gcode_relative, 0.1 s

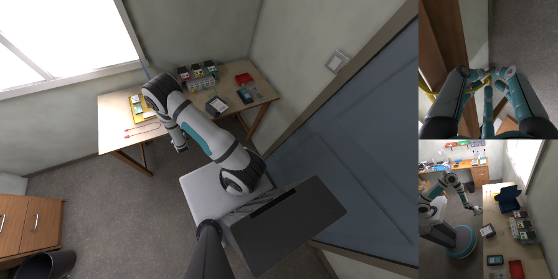R 536 144 773, 65 -2 -76, -39 85 -35, 27, tips 0 -21 147, 20 -6 146, 13 17 146, -12 17 146, -20 -6 147. Base. Camera 0 160 1692, 41 -21 -89, -44 -90 0

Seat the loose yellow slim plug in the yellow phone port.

G91 G1 X0.0 Y-0.1 Z-0.7 A-0.1 B-0.2 C0.0 S26.1
M100 (thumb) 0.0 1.5 0.5
M100 (index) -1.0 0.1 0.0
M100 (middle) -1.1 -1.2 -0.1
M100 (ring) 0.6 -1.2 -0.1
M100 (little) 1.2 0.6 -0.1
